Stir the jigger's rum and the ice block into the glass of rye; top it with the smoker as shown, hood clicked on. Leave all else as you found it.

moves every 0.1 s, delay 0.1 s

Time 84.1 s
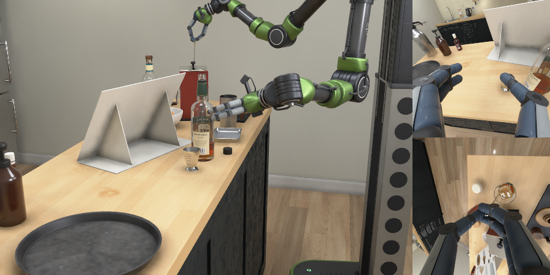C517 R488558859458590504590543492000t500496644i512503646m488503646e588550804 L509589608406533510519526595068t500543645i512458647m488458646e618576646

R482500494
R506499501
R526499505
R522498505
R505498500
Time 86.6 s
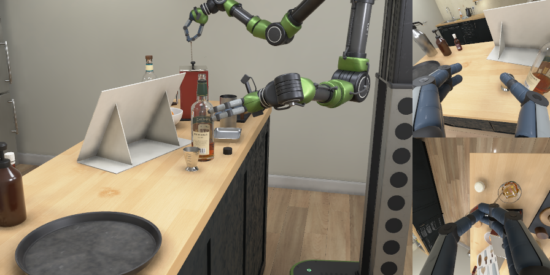C517 R484558858458591504590542492000t500496644i512503646m488503646e586549804 L508590608406534510519526595068t500543645i512458647m488458646e618576646

R517498504
R492498497
R478499493
R482500494
R502500499
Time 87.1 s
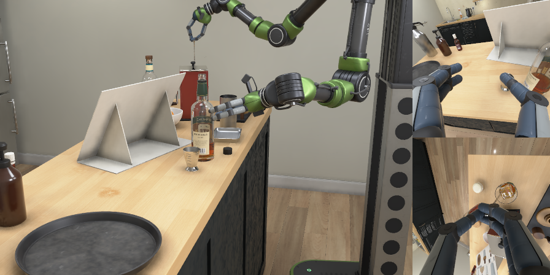C517 R484558858458591504590542492000t500496644i512503646m488503646e585548804 L508590608406533510519526595068t500543645i512458647m488458646e618576646

R524499505
R525498505
R505498501
R485498495
R475499492
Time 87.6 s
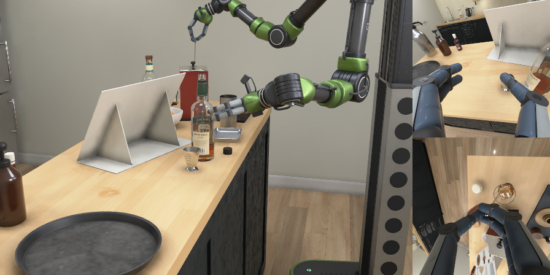C517 R488558859458590504590543492000t500496644i512503646m488503646e587550804 L509589608406533510519526595068t500543645i512458647m488458646e618576646

R489500496
R515499503
R526499506
R518498503
R497498498
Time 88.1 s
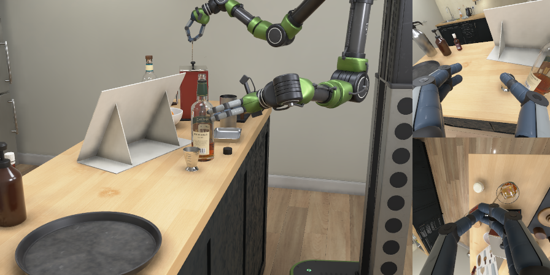C517 R488558859458591504590542492000t500496644i512503646m488503646e588551804 L508590608406533510519526595068t500543645i512458647m488458646e618576646

R477499493
R479499494
R502499500
R521499504
R526498505
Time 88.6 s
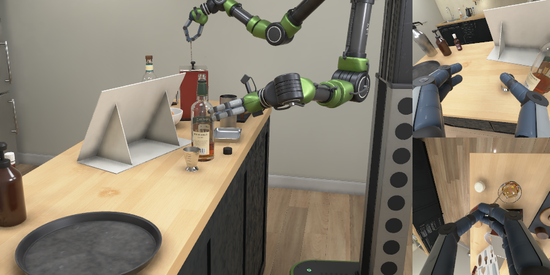C517 R484558858458591504590542492000t500496644i512503646m488503646e586549804 L508590608406534510519526595068t500543645i512458647m488458646e618576646

R510498501
R484498495
R476500493
R489500496
R510500502
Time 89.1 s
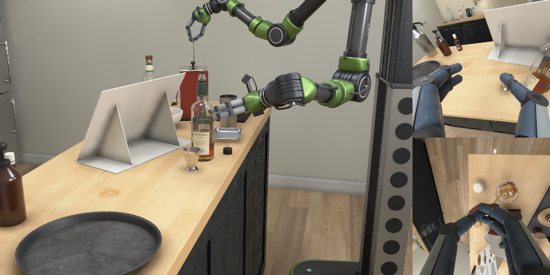C517 R484558858458591504590542492000t500496644i512503646m488503646e585548804 L508589608406533510519526595068t500543645i512458647m488458646e618576646

R527499505
R520498504
R496497498
R479498494
R479499493
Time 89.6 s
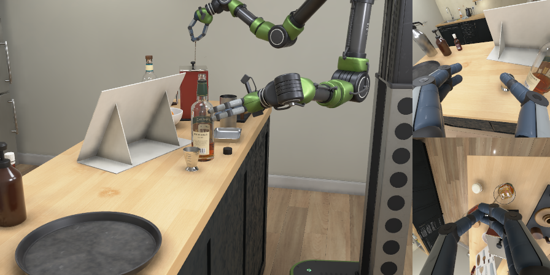C517 R486558859458590504590543492000t500496644i512503646m488503646e586549804 L509589608406533510519526595068t500543645i512458647m488458646e618576646

R498500498
R522500504
R526499506
R510498502
R488498496
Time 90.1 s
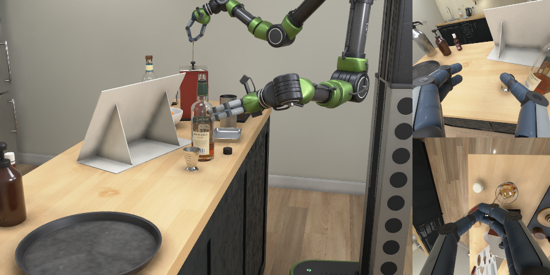C517 R489558859458591504590542492000t500496644i512503646m488503646e588551804 L508590608406533510519526595068t500543645i512458647m488458646e618576646

R475499492
R485500495
R511499502
R525499505
R521498504
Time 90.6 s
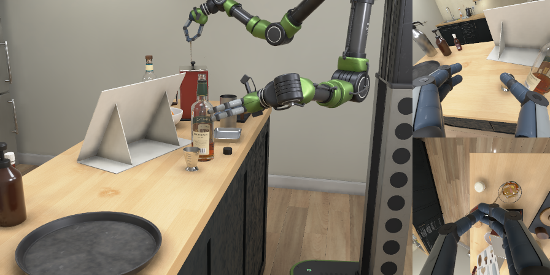C517 R485558858458591504590542492000t500496644i512503646m488503646e587550804 L507590608406534510519526595068t500543645i512458647m488458646e618576646

R501498499
R479499493
R478499493
R498499499
R518499504
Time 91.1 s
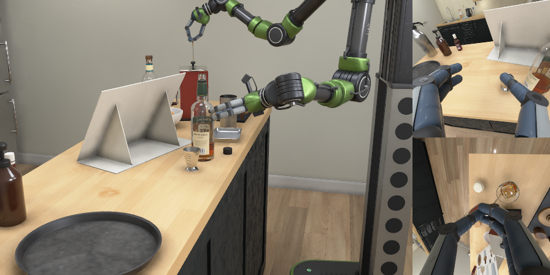C517 R483558858458591504590542492000t500496644i512503646m488503646e585548804 L508590608406533510519526595068t500543645i512458647m488458646e618576646

R527498506
R513498502
R487498496
R476500493
R485500495
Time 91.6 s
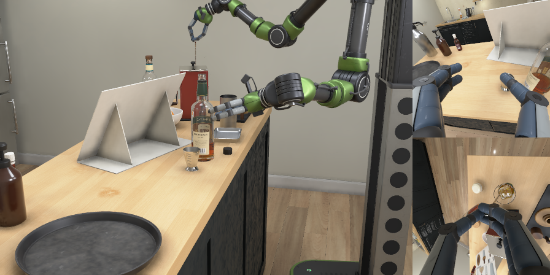C517 R485558858458591504590543492000t500496644i512503646m488503646e586549804 L509589608406533510519526595068t500543645i512458647m488458646e618576646

R507499501
R526499505
R523498505
R501498499
R482498494
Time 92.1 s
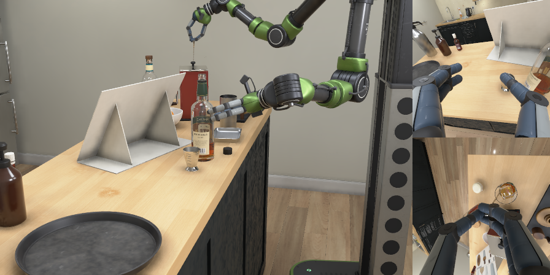C517 R489558859458591504590543492000t500496644i512503646m488503646e588551804 L508590608406533510519526595068t500543645i512458647m488458646e618576646

R477499493
R493500497
R518499504
R526499505
R514498502
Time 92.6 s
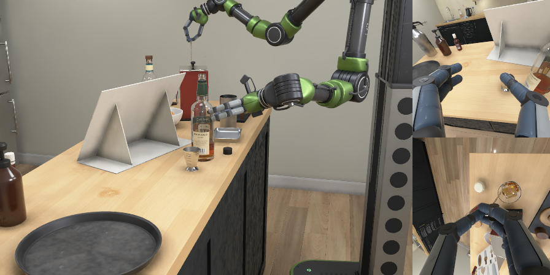C517 R487558859458591504590542492000t500496644i512503646m488503646e587550804 L508590608406534510519525595068t500543645i512458647m488458646e618576646

R498498499
R491499497
hold
hold
hold
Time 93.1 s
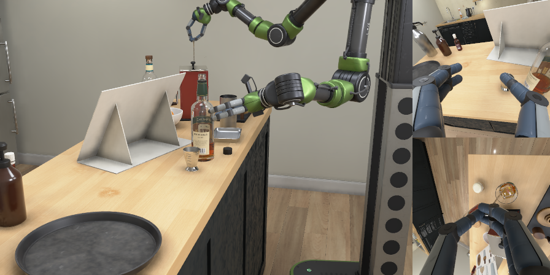C517 R486558859458591504590542492000t500496644i512503646m488503646e587550804 L508590608406533510519526595068t500543645i512458647m488458646e618576646

R502498499
hold
hold
hold
R491499497
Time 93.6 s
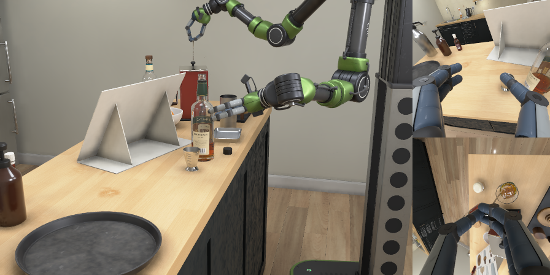C517 R486558859458591504590542492000t500496644i512503646m488503646e587550804 L508590608406533510519526595068t500543645i512458647m488458646e618576646

R485499495
R500498499
R520498504
R526498505
R516499503
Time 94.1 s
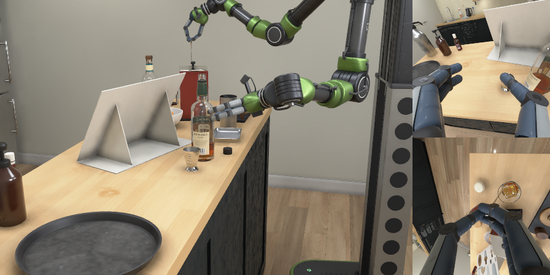C517 R486558859458591504590542492000t500496644i512503646m488503646e588550804 L508590608406533510519526595068t500543645i512458647m488458646e618576646

R491499497
R474500492
R483499494
R505499500
R523499505
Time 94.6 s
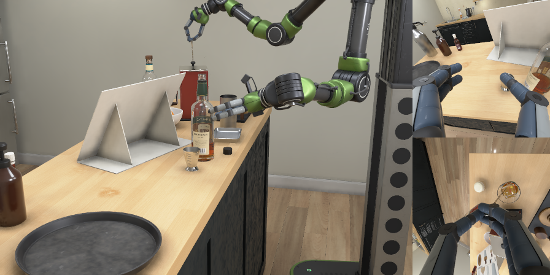C517 R484558858458591504590542492000t500496644i512503646m488503646e585549804 L508590608406534510519526595068t500543645i512458647m488458646e618576646

R526498506
R505498501
R482499494
hold
R490499496
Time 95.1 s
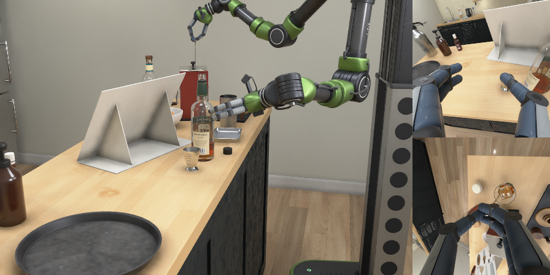C517 R485558858458591504590542492000t500496644i512503646m488503646e586549804 L509589608406533510519526595068t500543645i512458647m488458646e618576646

R514499502
R528498506
R517498503
R494498498
R479499493
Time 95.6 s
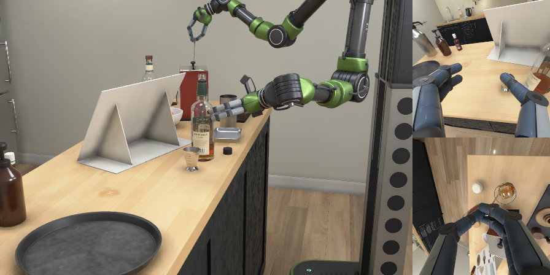C517 R488558859458590504590543492000t500496644i512503646m488503646e588551804 L509589608406533510519526595068t500543645i512458647m488458646e618576646

R479500493
R502499500
R523499505
R524498505
R508498501
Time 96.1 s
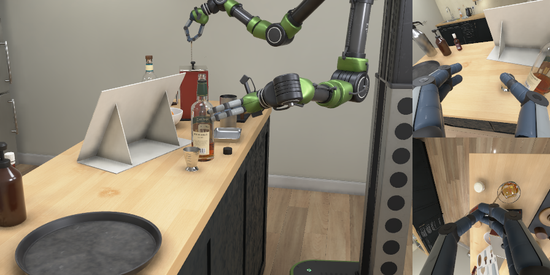C517 R487558859458591504590542492000t500496644i512503646m488503646e588551804 L507590608406534510519525595068t500543645i512458647m488458646e618576646

R486498495
R474500492
R490500496
R513499503
R525499505
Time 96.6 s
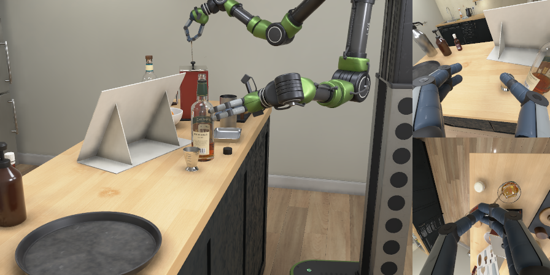C517 R484558858458591504590542492000t500496644i512503646m488503646e586549804 L508590608406534510519526595068t500543645i512458647m488458646e618576646

R520498504
R497498498
R477499493
R481499494
R499499499
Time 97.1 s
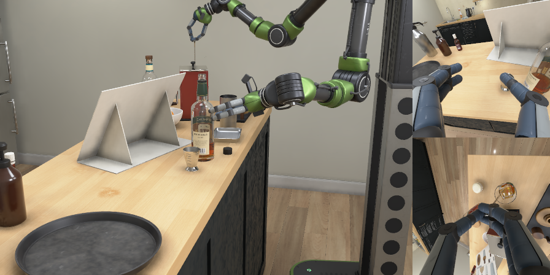C517 R484558858458591504590542492000t500496644i512503646m488503646e585549804 L508589608406533510519526595068t500543645i512458647m488458646e618576646

R520499504
R527499506
R509498502
R486498496
R477499493
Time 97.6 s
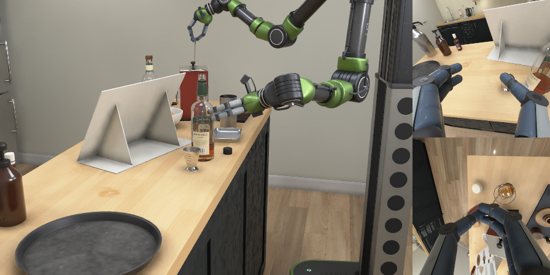C517 R488558859458590504590543492000t500496644i512503646m488503646e587550804 L509589608406533510519526595068t500543645i512458647m488458646e618576646

R486500495
R510499501
R527499506
R520498504
R499498499
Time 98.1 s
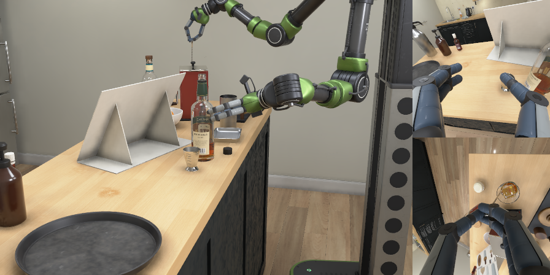C517 R489558859458591504590542492000t500496644i512503646m488503646e588551804 L508590608406533510519526595068t500543645i512458647m488458646e618576646

R481499493
R476500493
R497500498
R520499504
hold
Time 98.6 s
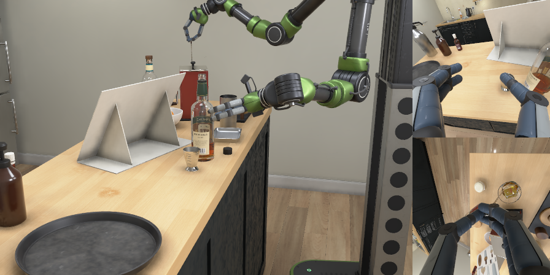C517 R484558858458591504590542492000t500496644i512503646m488503646e586549804 L508590608406534510519526595068t500543645i512458647m488458646e618576646

R513498502
R490498497
R474499492
R486499495
R508499501
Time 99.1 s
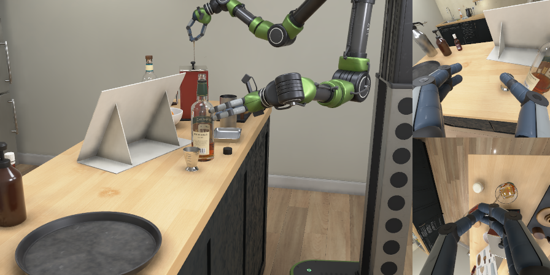C517 R483558858458591504590542492000t500496644i512503646m488503646e585548804 L508590608406533510519526595068t500543645i512458647m488458646e618576646

R524499505
R524498505
R501498500
R479499494
R479500493
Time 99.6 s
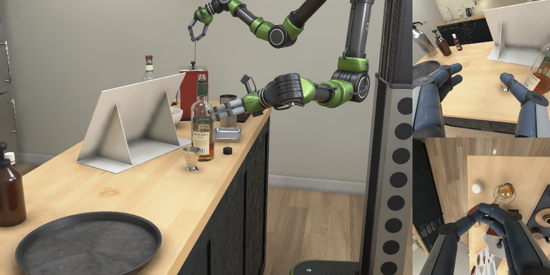C517 R488558859458590504590543492000t500496644i512503646m488503646e587550804 L509589608406533510519526595068t500543645i512458647m488458646e618576646

R495500497
R517499503
R528498506
R513497503
R490498497
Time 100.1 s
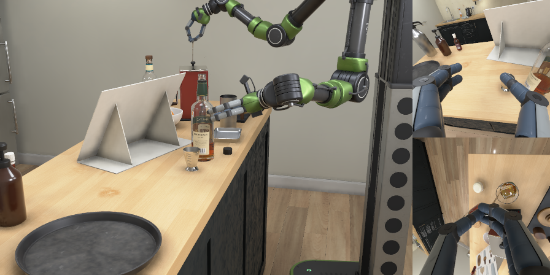C517 R488558859458591504590542492000t500496644i512503646m488503646e588551804 L508590608406533510519526595068t500543645i512458647m488458646e618576646

R478499493
R482500494
R506499500
R526499505
R522498504
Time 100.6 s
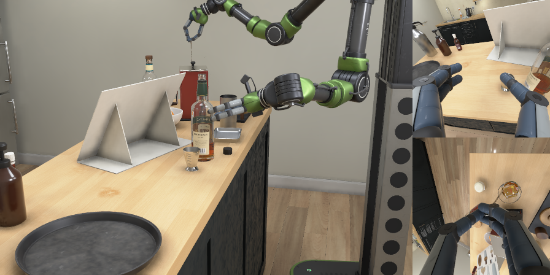C517 R486558859458591504590542492000t500496644i512503646m488503646e587550804 L507590608406534510519525595068t500543645i512458647m488458646e618576646

R505498501
R493499497
hold
hold
hold
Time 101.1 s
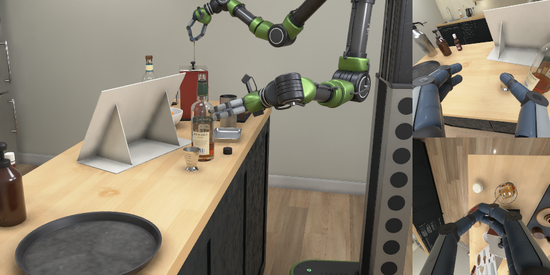C517 R486558859458591504590542492000t500496644i512503646m488503646e587550804 L508590608406533510519526595068t500543645i512458647m488458646e618576646

R501498499
hold
R502498500
hold
R495499498
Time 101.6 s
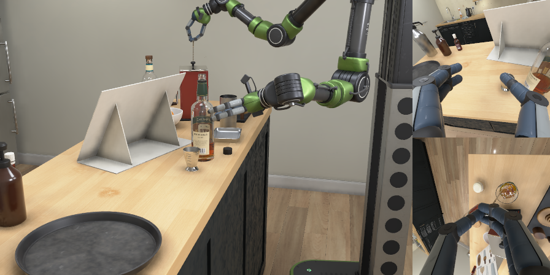C517 R486558859458591504590542492000t500496644i512503646m488503646e587550804 L508589608406533510519526595068t500543645i512458647m488458646e618576646

R486499495
R491498497
R511498502
R525499505
R523499505
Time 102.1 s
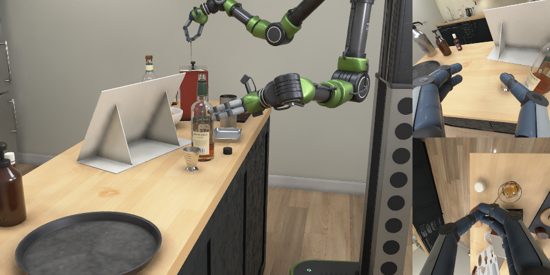C517 R486558859458591504590542492000t500496644i512503646m488503646e587550804 L508590608406533510519526595068t500543645i512458647m488458646e618576646

R504498500
R480499494
R477500493
R494499497
R515499503
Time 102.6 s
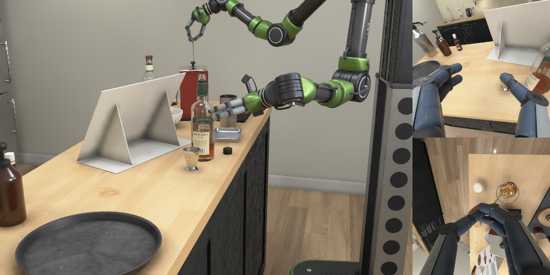C517 R483558858458591504590542492000t500496644i512503646m488503646e585548804 L508590608406533510519526595068t500543645i512458647m488458646e618576646

R527498506
R517498503
R491498497
R477499493
R482500494
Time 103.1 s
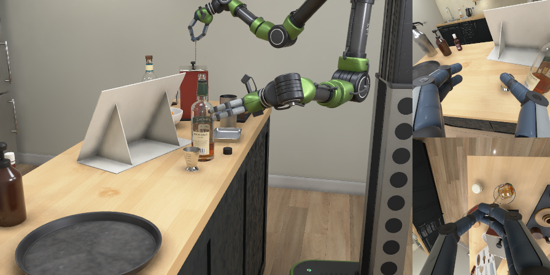C517 R486558859458590504590543492000t500496644i512503646m488503646e586549804 L509589608406533510519526595068t500543645i512458647m488458646e618576646

R502499500
R525499505
R525498505
R505498500
R485498495
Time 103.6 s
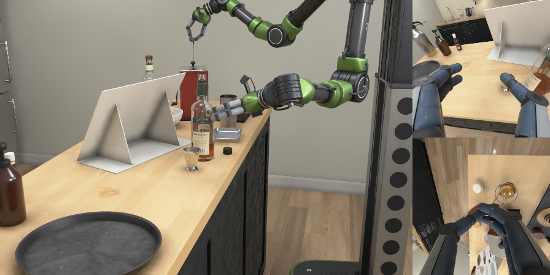C517 R489558860458590504590543492000t500496644i512503646m488503646e588551804 L508589608406533510519526595068t500543645i512458647m488458646e618576646

R476500492
R489500496
R515499503
R526498506
R518498504
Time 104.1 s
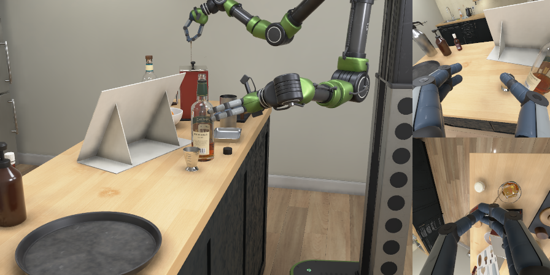C517 R487558859458591504590542492000t500496644i512503646m488503646e587550804 L507590608406534510519525595068t500543645i512458647m488458646e618576646

R497498498
R476499493
R479500493
R502500499
R521499504
